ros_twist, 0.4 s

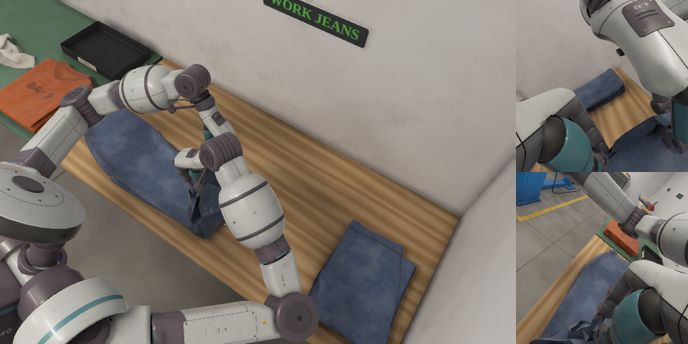R 558 10 289, 11 -1 -99, -18 98 -3, 0, tips 20 50 153, 29 68 155, 6 66 154. L 671 30 290, -10 -5 -99, -19 98 -3, 0, tips 20 -52 151, 25 -70 154, 6 -68 154. Base. Camera 155 -611 1348, 43 39 -81, 72 -70 4

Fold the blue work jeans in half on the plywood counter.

right_twist: {linear: {x: 0.024, y: -0.132, z: -0.081}, angular: {x: 0.10, y: 0.02, z: 0.00}}
right_gripper: {position: 0.000}
right_thumb: {thumb_x: 0.000, thumb_y: 0.000, thumb_z: 0.000}
right_index: {index_x: 0.000, index_y: 0.000, index_z: 0.000}
right_middle: {middle_x: 0.000, middle_y: 0.000, middle_z: 0.000}
left_twist: {linear: {x: 0.025, y: -0.134, z: -0.081}, angular: {x: 0.10, y: 0.03, z: -0.01}}
left_gripper: {position: 0.000}
left_thumb: {thumb_x: 0.000, thumb_y: 0.000, thumb_z: 0.000}
left_index: {index_x: 0.000, index_y: 0.000, index_z: 0.000}
left_middle: {middle_x: 0.000, middle_y: 0.000, middle_z: 0.000}
cmd_vel: {linear: {x: 0.000, y: 0.000}, angular: {z: 0.000}}
